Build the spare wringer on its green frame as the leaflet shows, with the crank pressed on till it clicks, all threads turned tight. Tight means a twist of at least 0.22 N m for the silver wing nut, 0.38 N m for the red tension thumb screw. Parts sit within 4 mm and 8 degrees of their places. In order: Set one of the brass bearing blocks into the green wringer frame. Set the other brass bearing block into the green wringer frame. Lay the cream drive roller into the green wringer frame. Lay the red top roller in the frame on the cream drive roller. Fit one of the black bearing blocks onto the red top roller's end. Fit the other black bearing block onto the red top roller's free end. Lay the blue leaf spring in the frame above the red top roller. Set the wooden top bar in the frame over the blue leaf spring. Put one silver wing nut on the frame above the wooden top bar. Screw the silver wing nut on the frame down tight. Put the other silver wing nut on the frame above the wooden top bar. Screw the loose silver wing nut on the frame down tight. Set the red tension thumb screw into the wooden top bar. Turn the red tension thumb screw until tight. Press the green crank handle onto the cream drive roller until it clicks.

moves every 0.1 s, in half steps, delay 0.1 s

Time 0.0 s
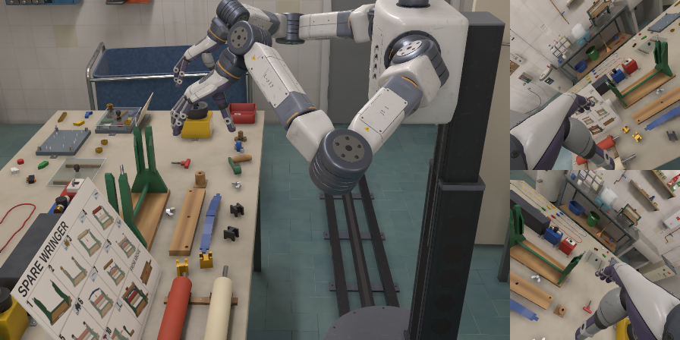C527 R457633657500600500400500504096t515488623i521606624m504606625r487607622l472604602e526610722 L470623552500600500600500496096t515512623i521394624m504394625r487393622l472396602e537617493

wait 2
Li501500500r500511501l500502501
Li502500500m501500500r500542494l502524507
Li502500500m502500500r502563467l506554496
Lr503550448l507560468
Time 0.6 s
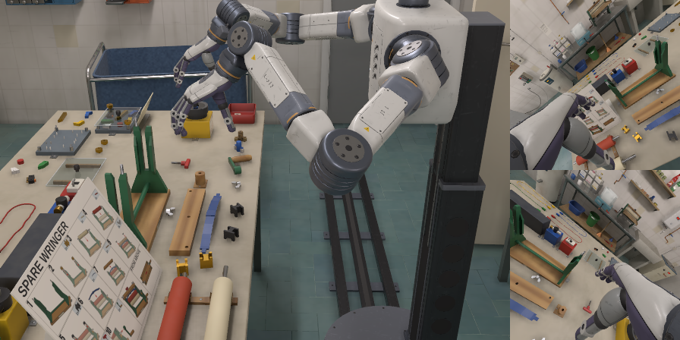C527 R457633657500600500400500504096t515488623i521606624m504606625r487607622l472604602e526610722 L470623552500600500600500496096t515512623i523395624m505394625r487424620l473412608e537617493

Ll505538455
Ll501511465
Ll500500486
Lt500499500i500501500m500501500r500499495l500499494
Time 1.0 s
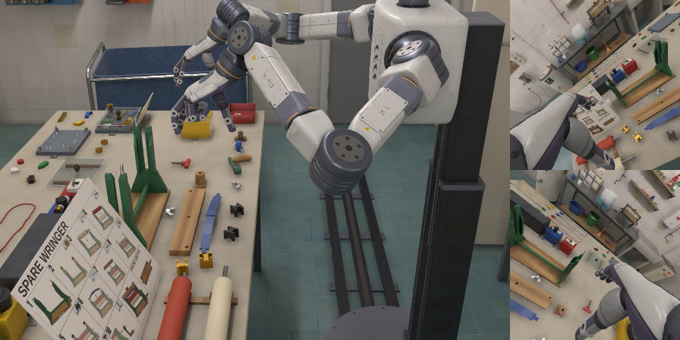C527 R457633657500600500400500504096t515488623i521606624m504606625r487607622l472604602e526610722 L470623552500600500600500496096t515512623i523394624m506394625r490461571l478462564e537617493

L502510501503494504500t500488501i500515501m500512500
L504526502506484505500
L505544503509474509500t500486501i501513500m500512500
L505552503511470513500t500488500i501511500m500512500
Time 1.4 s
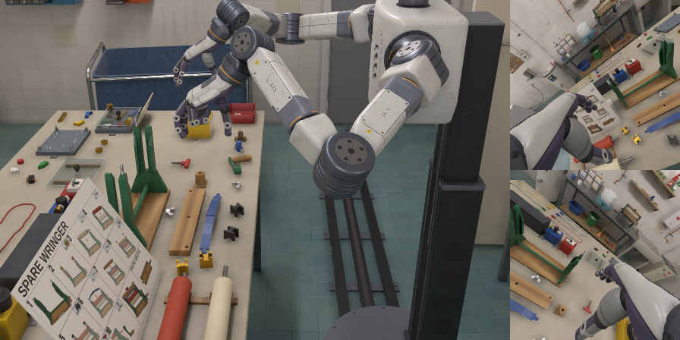C527 R457633657500600500400500504096t515488623i521606624m504606625r487607622l472604602e526610722 L470626552498600502600502501082t515503624i523407625m506403625r490460566l478461560e538619492

L505556503513466514500t500487500i500512500m500512500
L505558503513466514500t500488500i500511500m500512500
L506558505511466513500t500496500i500505500m500505500
L506558505511466513500t500497500i500503500m500505500
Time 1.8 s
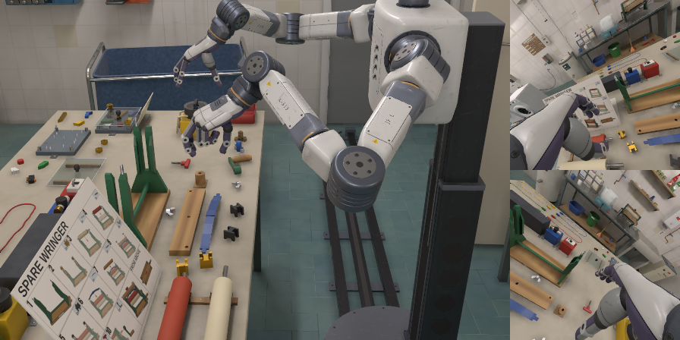C527 R457633657500600500400500504096t515488623i521606624m504606625r487607622l472604602e526610722 L471638553486599510596511527050t515486624i524422625m506419625r490460566l478461560e544625491

L506558505513466514500t500497500i500501500m500504500
L504558505513466514500t500501500m500501500
L506556505513466514500t500492499i500504499m500504499r500500499l500499499
L506558505511466513500t500499500i500501500m500501500r500500499
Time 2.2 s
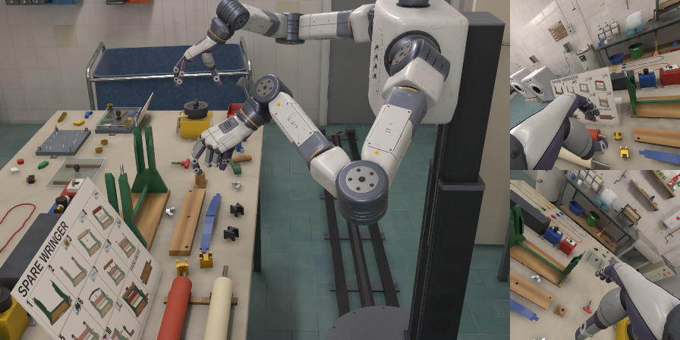C527 R457633657500600500400500504096t515488623i521606624m504606625r487607622l472604602e526610722 L472650554474595514584516551046t515485624i524424625m506423625r490460566l478461560e548634493

L506558505511466513500t500492499i500503500m500505499r500500499e513542523
L504558505510466514500t500502500i500498500m501499500r500500501l501500501
L506558505510466514500i500498500r500500501
L507560508513466514500
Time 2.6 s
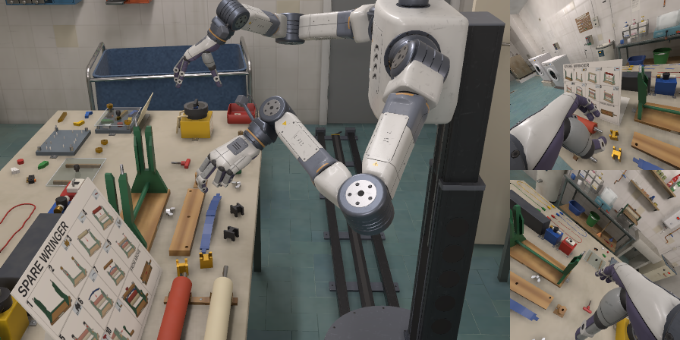C527 R457633657500600500400500504096t515488623i521606624m504606625r487607622l472604602e526610722 L472662555461591513567519571040t515480624i524425625m506425625r490460566l479461559e552643498

L505558507513466514500
L506558505513466514500
L506560505511466513500e514540539
L505560507511466513500e513538540
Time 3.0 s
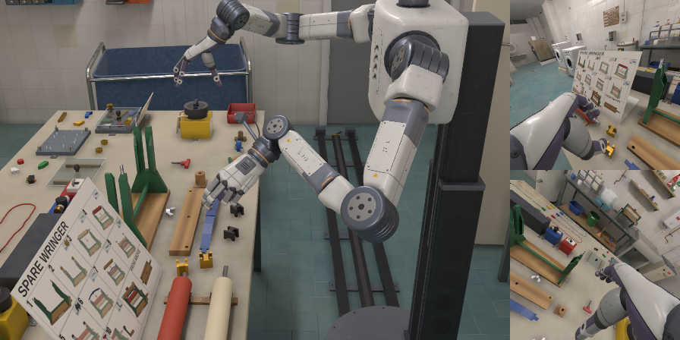C527 R457633657500600500400500504096t515488623i521606624m504606625r487607622l472604602e526610722 L473674557449585511546517587044t515483624i524424625m507424625r490460566l479461560e555653506

L505558507513466514500e513538545
L505558507513466514500e516540547
L505558507513466514500e515538549
L505558507511466513500e514534550
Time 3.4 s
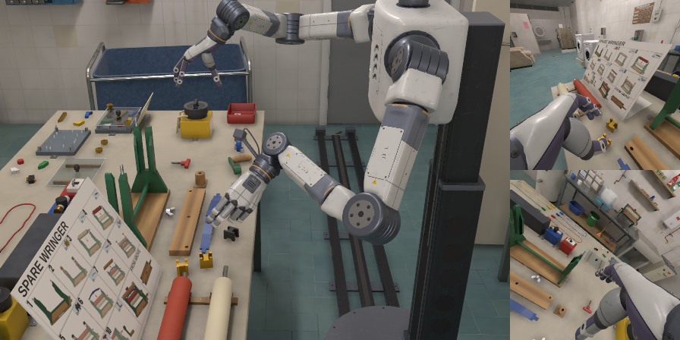C527 R457633657500600500400500504096t515488623i521606624m504606625r487607622l472604602e526610722 L474686558439579504522512597044t515483624i524424625m507424625r490460566l479461560e558661514

L505558507511466513500e520536558
L504558509513466514500e527540568
L505552507511470513500e532538569
L504542505509474509500e530532563
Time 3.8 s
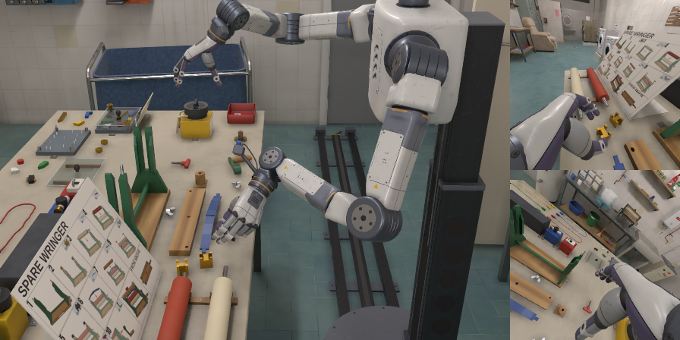C527 R457633657500600500400500504096t515488623i521606624m504606625r487607622l472604602e526610722 L474698559432573495497504600044t515483624i524424625m507424625r490460566l479461560e563669526

L503526504506484505500e521520542
Le509508521
hold
hold
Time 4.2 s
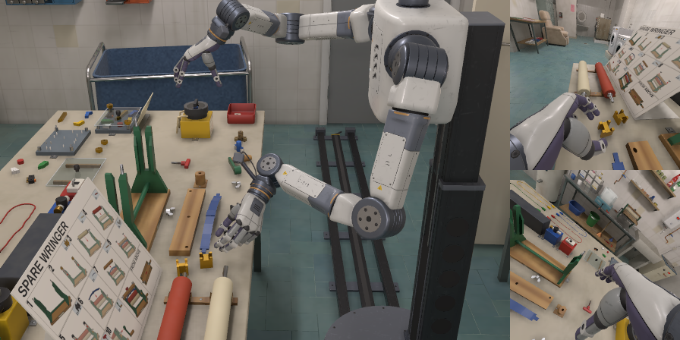C527 R457633657500600500400500504096t515488623i521606624m504606625r487607622l472604602e526610722 L475702560430571491487500599044t515483624i524424625m507424625r490460566l479461560e567673536

hold
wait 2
L486508493e501504512
L472518485e502506522
L464528483
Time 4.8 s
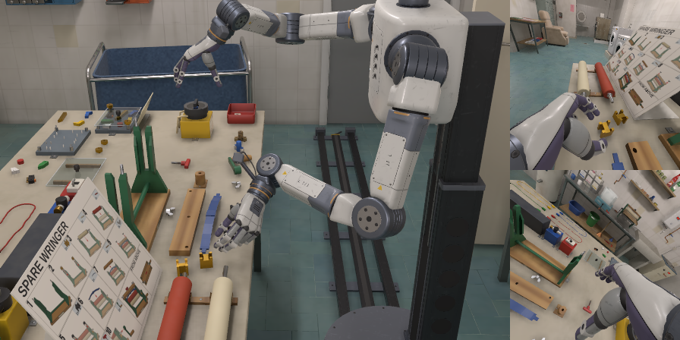C527 R457633657500600500400500504096t515488623i521606624m504606625r487607622l472604602e526610722 L474703559430571491487500599044t515483624i524424625m507424625r490460566l479461560e567674536

L465532484500498500500
L473532486
L484532492
L491530495
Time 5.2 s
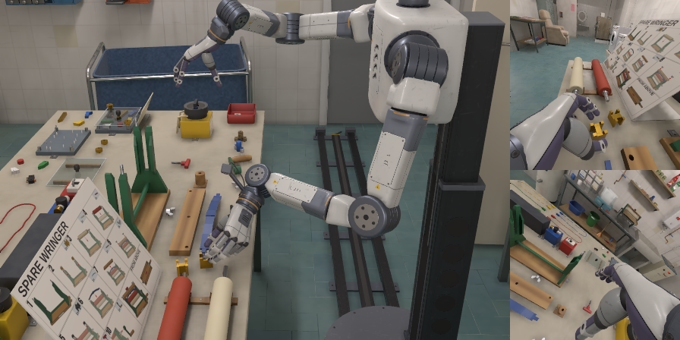C527 R457633657500600500400500504096t515488623i521606624m504606625r487607622l472604602e526610722 L467709556430571490486500599044t515483624i524424625m507424625r490460566l479461560e565674540

L495526497
L498516499
hold
hold
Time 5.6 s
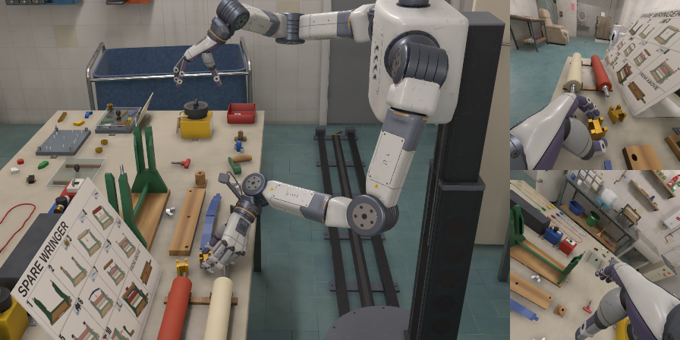C527 R457633657500600500400500504096t515488623i521606624m504606625r487607622l472604602e526610722 L466714555430571490486500599044t515483624i524424625m507424625r490460566l479461560e565674541

L500500500
hold
Lt500488500i500512500m500511500
hold
Lt500489500i500512500m499512500
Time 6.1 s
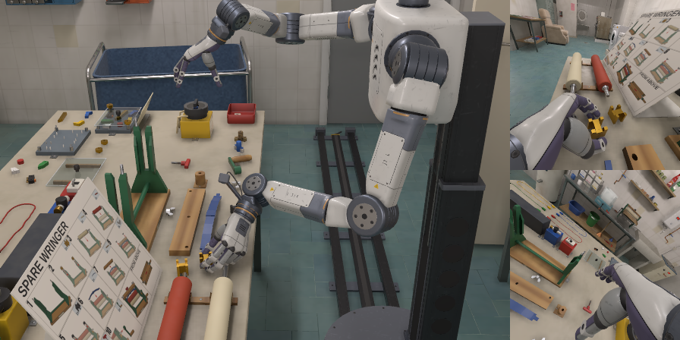C527 R457633657500600500400500504096t515488623i521606624m504606625r487607622l472604602e526610722 L466714555430571491486500599032t515477624i524430625m507429625r490460566l479461560e565674541

Lt500502500i500505500m499505500
Lt500498499i499502499m500501499
Lt501488497i499504498m500503498r500500497l500500498
Lt502479494i499506497m500505497
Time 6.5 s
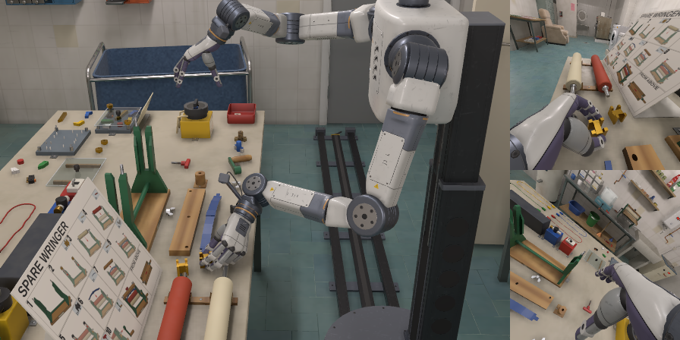C527 R457633657500600500400500504096t515488623i521606624m504606625r487607622l472604602e526610722 L466714555430571491486500599025t515475624i524435625m506435625r490460566l479461560e565674541

Lt502483495i499507498r500500497l500500497
Lt501488497i499506498m499505498r500500497l501500497
Lr500500497
Li499507498r500500497l501499498
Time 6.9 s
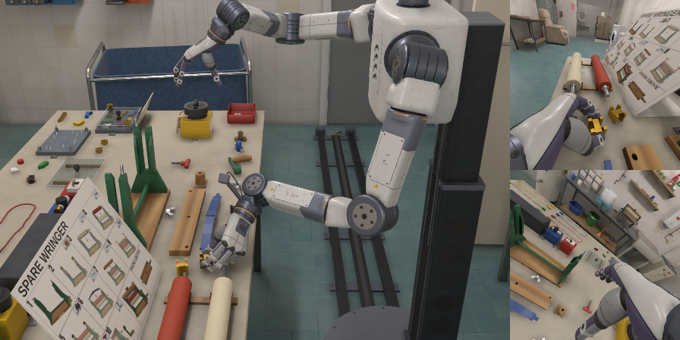C527 R457633657500600500400500504096t515488623i521606624m504606625r487607622l472604602e526610722 L466714555430571491486500599023t515472624i524434625m506434625r490460562l479461556e565674541

Lr500500497l500500498
hold
L500496500r500499497l500500498
L499478502
L497456501
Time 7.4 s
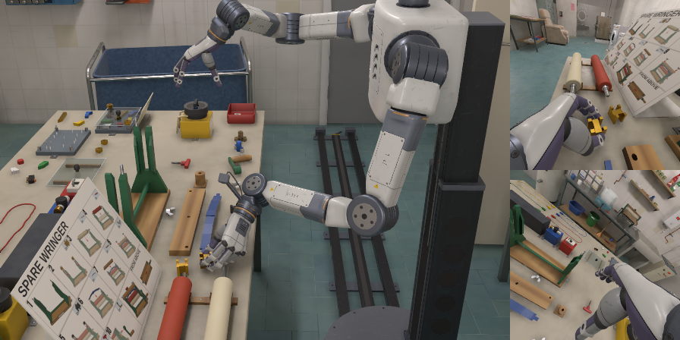C527 R457633657500600500400500504096t515488623i521606624m504606625r487607622l472604602e526610722 L466714555430571491487500599023t515472624i524435625m506434625r491460559l479460553e565674541

L488438501499502502500r499499499l500499499e486494488
L476426503499504502500t502488497r499499499e472490488
L458420507500506500500t502485496i499508498m500507498l500499499e459486497
L446416508500506500500t502483496i499509498m500508498r500499499l500499499e447482506
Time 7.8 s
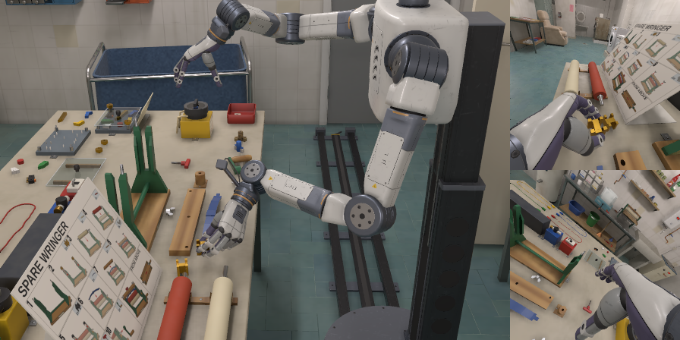C527 R457633657500600500400500504096t515488623i521606624m504606625r487607622l472604602e526610722 L463702556429570491488500599023t515472624i524435625m506434625r490458557l479459552e562673539

L439414509500506500500t502483495i499510498m500508497e441478510
L438414511500506500500r500499499e438474511
L437412512500508500500
L438414511500508500500
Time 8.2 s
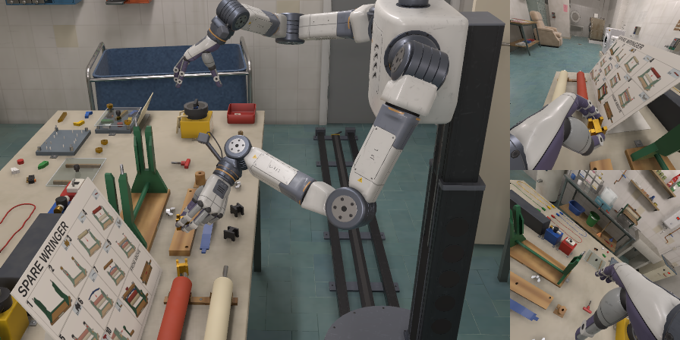C527 R457633657500600500400500504096t515488623i521606624m504606625r487607622l472604602e526610722 L451685557429570495492500600022t515472624i524435625m506434625r490457556l478458551e550668540

L436412510500508500500
L436412510500508500500e434458513
L438412511500508500500e435454511
L439414509499506502500e438452515
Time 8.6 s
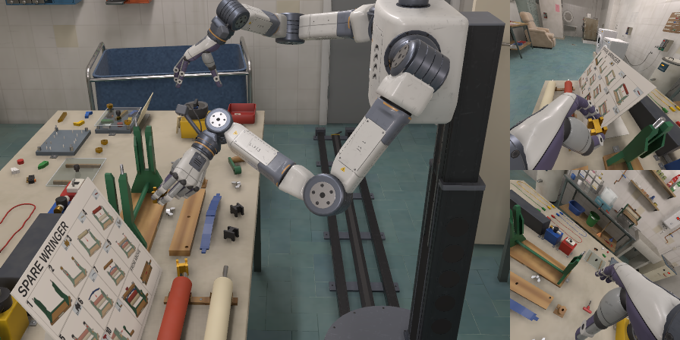C527 R457633657500600500400500504096t515488623i521606624m504606625r487607622l472604602e526610722 L438667560429571499498500600022t515472624i524435625m506435625r490457556l478458551e537661543

L441418510499506502500e443452518
L448426509500506500500
L461442507500506500500
L472460506
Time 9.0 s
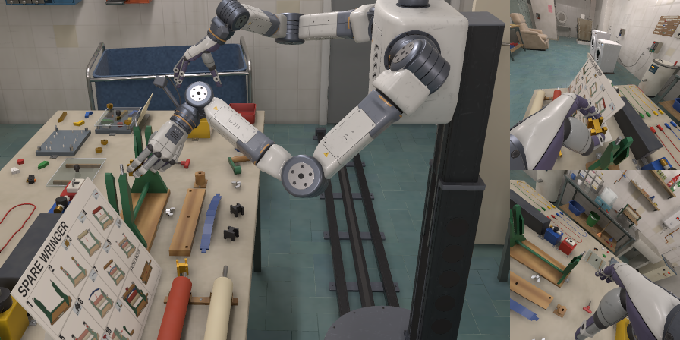C527 R457633657500600500400500504096t515488623i521606624m504606625r487607622l472604602e526610722 L426650562429571502502500600022t515472624i524435625m506435625r490457556l478458551e525651547

L486480502
L496492500
hold
hold
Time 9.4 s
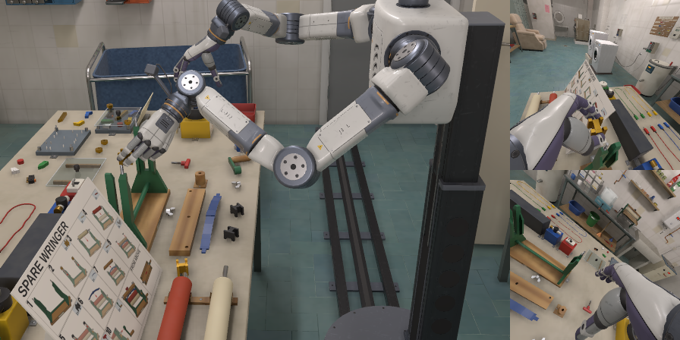C527 R457633657500600500400500504096t515488623i521606624m504606625r487607622l472604602e526610722 L422645562429571503504500600022t515472624i524435625m506435625r490457556l478458551e522647548

hold
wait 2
L485502512503500499500
L467508524
L457510531504498500500
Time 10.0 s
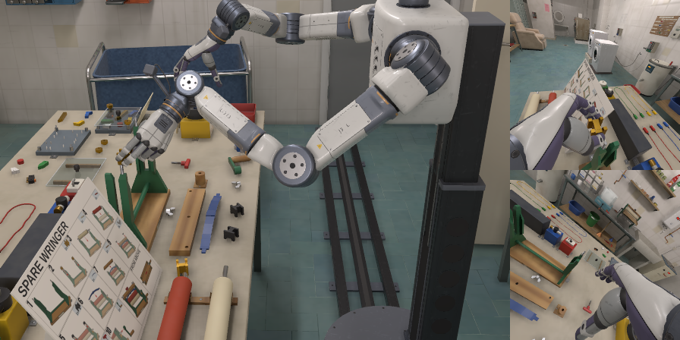C527 R457633657500600500400500504096t515488623i521606624m504606625r487607622l472604602e526610722 L420645564429571504504499600022t515472624i524435625m506435625r490457556l478458551e521647549

L457514531504498500500
L470522523
L488532510
L497538501
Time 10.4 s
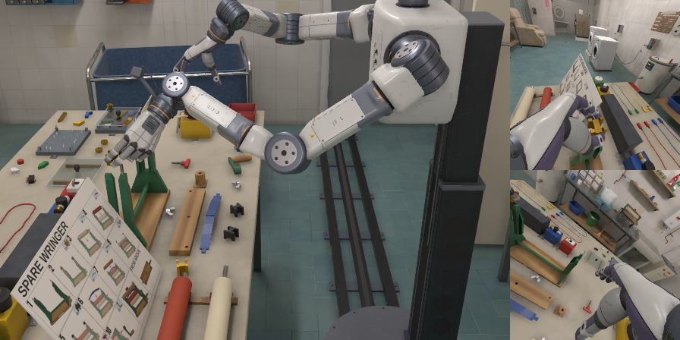C527 R457633657500600500400500504096t515488623i521606624m504606625r487607622l472604602e526610722 L413649569429571504503497600022t515472624i524435625m506435625r490457556l478458551e517642556

L500542500
L500542500e507510495
L502546501501500498500
L500552500
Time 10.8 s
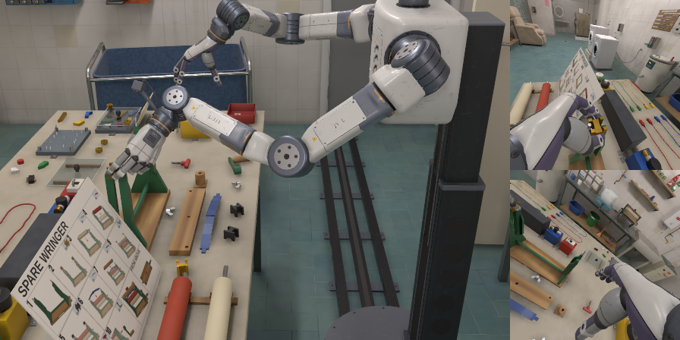C527 R457633657500600500400500504096t515488623i521606624m504606625r487607622l472604602e526610722 L412657569429571504503497600022t515472624i524435625m506435625r490457556l478458551e519645557

L500564500
L500570500
L502574501
L502576501
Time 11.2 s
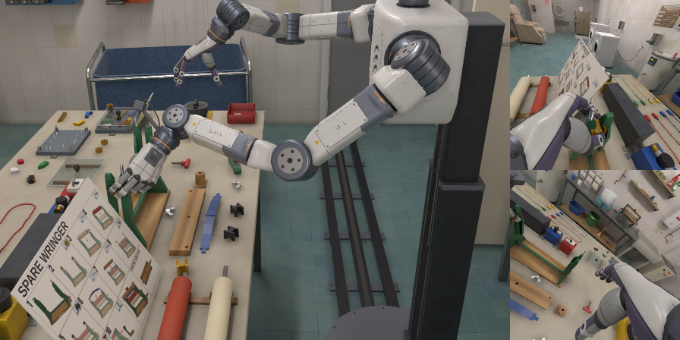C527 R457633657500600500400500504096t515488623i521606624m504606625r487607622l472604602e526610722 L412671569430571505503497600022t515472624i524435625m506434625r490457556l478458551e521648557

L502574501
L500564500
L500552500
L502540501t502486496i498508497m500506498
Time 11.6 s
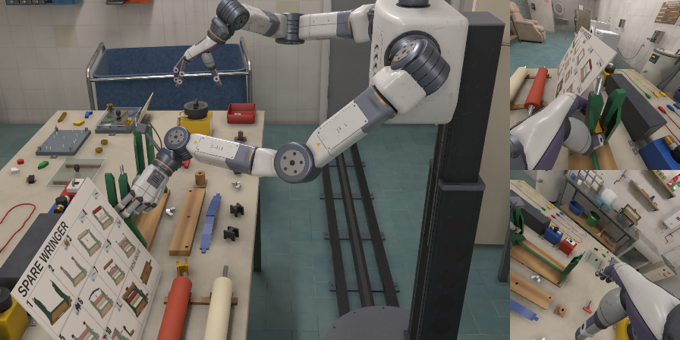C527 R457633657500600500400500504096t515488623i521606624m504606625r487607622l472604602e526610722 L412686569430571505503497600022t515472624i524435625m506434625r490457556l478458551e523650560

L501526503t502484495i498509497m500507498
L500512500t502489497i499507498m500505499
L500504500
hold
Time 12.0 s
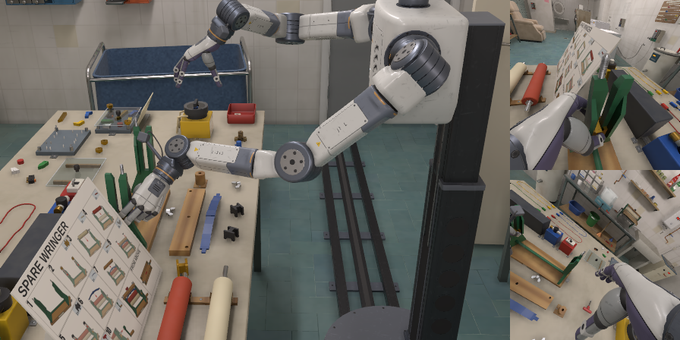C527 R457633657500600500400500504096t515488623i521606624m504606625r487607622l472604602e526610722 L412690569430571504503497600023t515473624i523435625m507434625r490457556l478458551e523650561

Lt501488497
hold
Lt500494499i499504499m500502499
Lt501500500i500501500m500501500
Lt500502500i500498500m500498500
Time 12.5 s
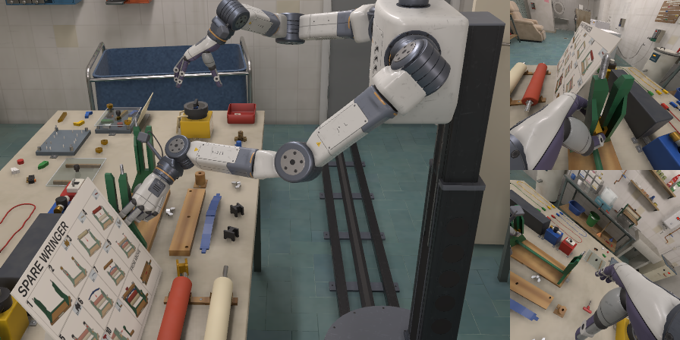C527 R457633657500600500400500504096t515488623i521606624m504606625r487607622l472604602e526610722 L413690569430571505503497600024t515473624i523435625m507434625r490457556l478458551e523650561

Lt500504500i500495500m500496500
Lt500510500i500488500m500488500r500501502l500501501
Lt500512500i500487500m500487500r500503503l500500503
Lt500509500r500502506l500501503
